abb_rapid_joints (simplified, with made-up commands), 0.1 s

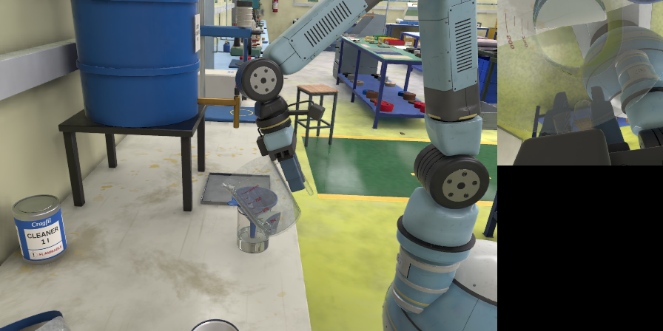R joints 1 10 19 120 8 72 21, 548 153 234, -40 7 -92, -12 -99 -2, 25. Camera 636 909 586, 2 -92 -39, -100 -3 3
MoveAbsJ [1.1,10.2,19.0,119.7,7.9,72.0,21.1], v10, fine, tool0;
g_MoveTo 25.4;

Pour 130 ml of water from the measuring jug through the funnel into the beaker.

MoveAbsJ [-0.3,12.2,19.6,117.6,3.7,65.8,19.1], v300, fine, tool0;
g_MoveTo 0.0;
